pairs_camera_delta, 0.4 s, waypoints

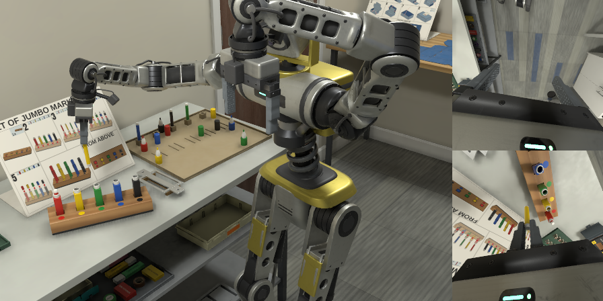R -417 -35 1586, -11 89 43, 23 45 -86, 11. L 45 -64 1006, 4 88 47, 61 35 -71, 110. Base. Camera 935, -4 -88 -47

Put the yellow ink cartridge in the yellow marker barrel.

R: position x=-22 y=+50 z=-56 rotation rx=-0.7 ry=-7.4 rz=-3.0 grip=-10 | L: position x=+0 y=+0 z=+0 | base forward=+0 left=+0 turn_left=+0.0
